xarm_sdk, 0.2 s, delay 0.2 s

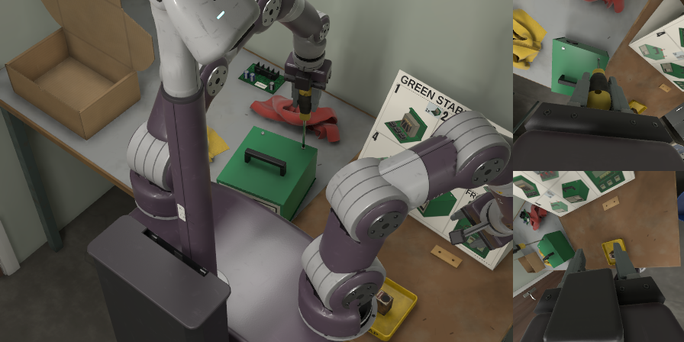R 428 -256 1099, 27 41 -87, -17 -87 -47, 54. L 520 209 1089, 1 0 -100, 33 -94 0, 33. Base. Camera -529 -501 2313, 51 41 -76, 63 -78 0
right.set_servo_cartesian([428.0, -255.6, 1098.5, -151.7, -9.5, -16.4])
right.set_gripper_position(486)
left.set_servo_cartesian([520.1, 209.4, 1089.2, -180.0, -0.6, 19.2])
left.set_gripper_position(298)
base.move(0.0, 0.0, 0.0)

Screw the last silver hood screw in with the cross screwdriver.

right.set_servo_cartesian([428.3, -255.5, 1098.5, -151.7, -9.5, -16.4])
left.set_servo_cartesian([518.9, 210.5, 1093.6, -180.3, -0.6, 39.5])
left.set_gripper_position(0)
base.move(0.0, -0.2, 0.0)
